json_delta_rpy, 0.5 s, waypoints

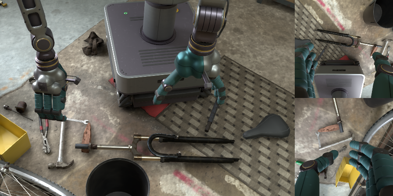R 473 -553 285, 18 1 -98, 91 -38 16, 38, tips 0 -35 232, 37 32 234, 0 32 234, -37 32 234. L 650 -51 505, 0 0 -100, 0 -100 0, 202, tips 0 120 232, 37 -117 234, 0 -117 234, -37 -117 234. Camera 1372 -421 1402, -62 18 -76, 20 98 7

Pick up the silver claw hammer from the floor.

{"right": {"position": {"x": -94.0, "y": -3.1, "z": -85.3}, "rotation": {"roll": 2.5, "pitch": 4.1, "yaw": -52.1}, "thumb": {"thumb_x": 0.0, "thumb_y": 0.1, "thumb_z": 0.1}, "index": {"index_x": 0.0, "index_y": -0.2, "index_z": 0.7}, "middle": {"middle_x": 0.0, "middle_y": -0.2, "middle_z": 0.7}, "ring": {"ring_x": 0.0, "ring_y": -0.2, "ring_z": 0.7}}, "left": {"position": {"x": 0.0, "y": -0.1, "z": -0.1}}}
